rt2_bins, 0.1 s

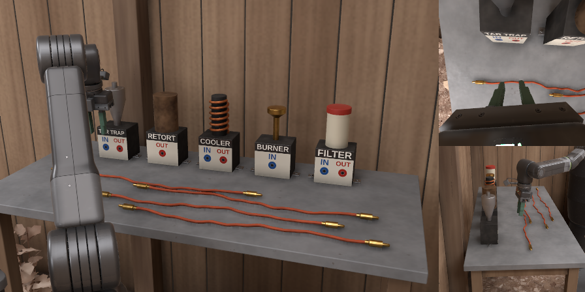R 442 572 139, 10 7 -99, 57 -82 0, 30. Base. Camera -311 -729 589, 66 68 -33, 71 -70 -1

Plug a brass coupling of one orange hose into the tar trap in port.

0 123 133 126 129 126 143 185 128 128 128
